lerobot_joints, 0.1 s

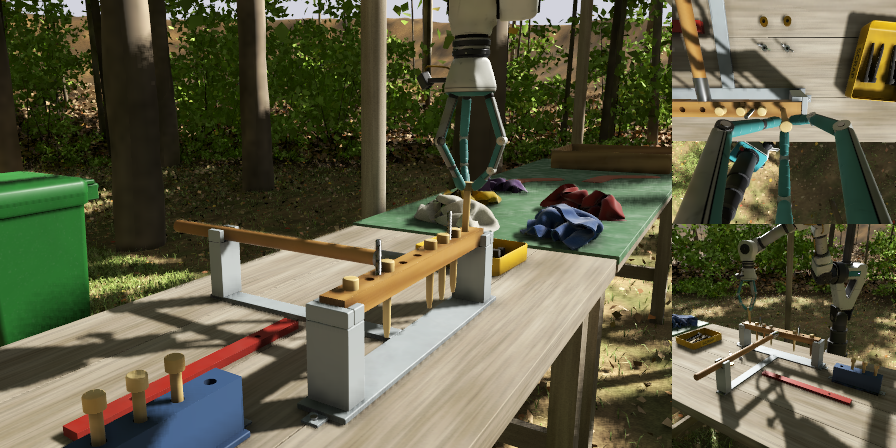R joints 149 19 83 116 44 59 -133, 129 -671 221, 0 1 -100, -99 -15 0, 14, tips 0 -11 198, 13 8 199, -12 7 199. Torso joints 315. Base. Camera 636 206 369, -29 -93 -21, -95 30 -1
{"j1.pos": 149.2, "j2.pos": 18.7, "j3.pos": 82.6, "j4.pos": 115.9, "j5.pos": 43.9, "j6.pos": 59.4, "j7.pos": -133.3, "grip.pos": 8, "thumb_x.pos": 0.0, "thumb_y.pos": -11.0, "thumb_z.pos": 198.3, "index_x.pos": 13.1, "index_y.pos": 7.9, "index_z.pos": 198.8, "middle_x.pos": -11.7, "middle_y.pos": 7.4, "middle_z.pos": 198.9, "t1.pos": 314.6, "forward.pos": 0.0, "left.pos": 0.0, "turn_left.pos": 0.0}

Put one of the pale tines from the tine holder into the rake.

{"j1.pos": 149.3, "j2.pos": 21.7, "j3.pos": 87.6, "j4.pos": 119.4, "j5.pos": 48.0, "j6.pos": 51.1, "j7.pos": -135.5, "grip.pos": 0, "thumb_x.pos": 0.0, "thumb_y.pos": 0.1, "thumb_z.pos": 194.4, "index_x.pos": -7.6, "index_y.pos": -2.2, "index_z.pos": 190.1, "middle_x.pos": 7.3, "middle_y.pos": -1.9, "middle_z.pos": 190.9, "t1.pos": 314.6, "forward.pos": -0.1, "left.pos": -0.2, "turn_left.pos": 0.0}
